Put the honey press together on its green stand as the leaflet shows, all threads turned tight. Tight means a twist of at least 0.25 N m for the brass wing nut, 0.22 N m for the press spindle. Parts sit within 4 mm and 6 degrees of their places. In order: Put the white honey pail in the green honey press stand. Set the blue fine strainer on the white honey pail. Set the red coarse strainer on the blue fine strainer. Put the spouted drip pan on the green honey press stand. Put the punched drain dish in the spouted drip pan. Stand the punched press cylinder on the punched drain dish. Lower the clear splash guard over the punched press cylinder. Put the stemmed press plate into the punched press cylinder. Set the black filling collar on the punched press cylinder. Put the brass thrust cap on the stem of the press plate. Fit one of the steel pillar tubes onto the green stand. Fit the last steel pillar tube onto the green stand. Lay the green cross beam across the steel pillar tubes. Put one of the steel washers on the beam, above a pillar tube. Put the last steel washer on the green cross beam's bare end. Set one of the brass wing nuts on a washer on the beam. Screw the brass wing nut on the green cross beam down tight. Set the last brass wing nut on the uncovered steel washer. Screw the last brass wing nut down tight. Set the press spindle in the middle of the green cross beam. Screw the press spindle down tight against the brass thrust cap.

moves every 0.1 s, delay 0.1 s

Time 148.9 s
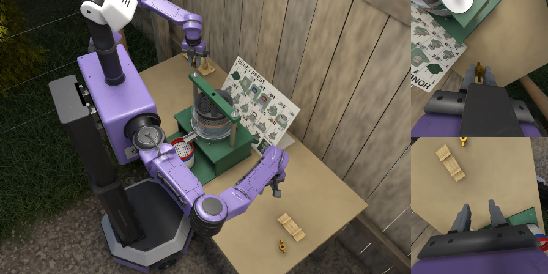C553 R557808409499600501404500474042e501728352 L486776553501600501406500533022e412704588

R522545449499510499500 L501446451499519500500
R522545449499508499500 L501447452499518500500
R522545450e509509509 L501450455499517500500
R522544451500503499500e513511511 L501456461499515501500
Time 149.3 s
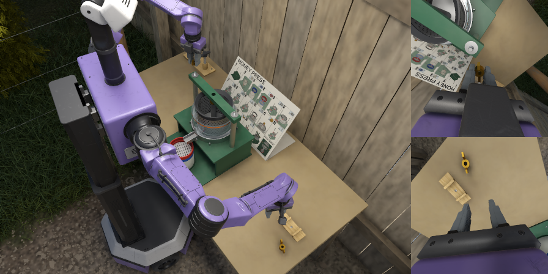C553 R565825390499600500401499486042e502731353 L486755535501600500416500555022e418692582

R520542453e514514513 L501471473500510501500
R518536460e514514514
R512524474
R507511488
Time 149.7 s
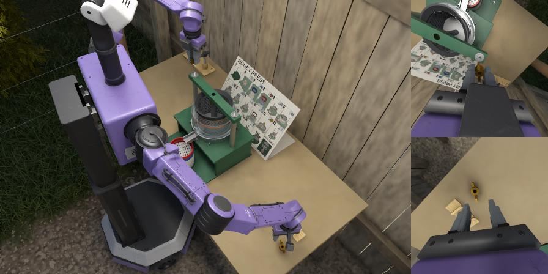C553 R572839374500600500401500488042e506735357 L487746526500600501423499563022e421688578

L499499501
hold
R500500501
hold
